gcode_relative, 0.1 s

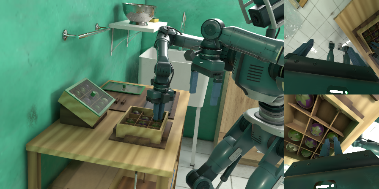R 456 -103 826, -1 0 -100, -98 -19 1, 14. L 476 223 1030, 0 0 -100, 0 -100 0, 110. Base. Camera 1053 1034 1318, -39 -87 -30, -92 38 9

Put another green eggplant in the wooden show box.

T1 G91 G1 X0.0 Y0.0 Z0.0 A0.0 B0.0 C0.0 S14.0
